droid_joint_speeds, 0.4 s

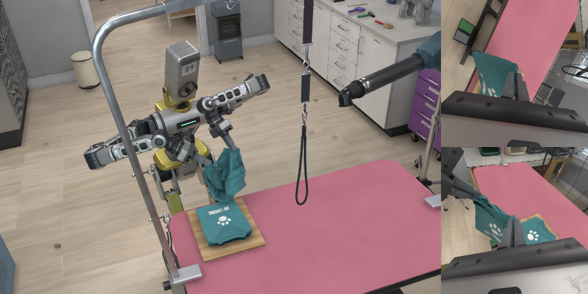R joints 106 54 -81 114 -84 48 -4, 480 -71 1159, 52 69 -51, 85 -45 26, 3. L joints 129 16 -95 99 93 -101 -2, 445 60 1159, 52 26 -81, 82 10 56, 4. Torso joints 375. Base. Camera 1772 -579 2189, -75 33 -57, 45 89 -8

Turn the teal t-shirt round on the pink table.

[0.00, 0.00, 0.00, 0.00, 0.00, 0.00, -0.01, 1.00, 0.00, 0.00, 0.00, 0.00, 0.00, 0.00, 0.00, 1.00, 0.000, 0.000, 0.000, -0.008]
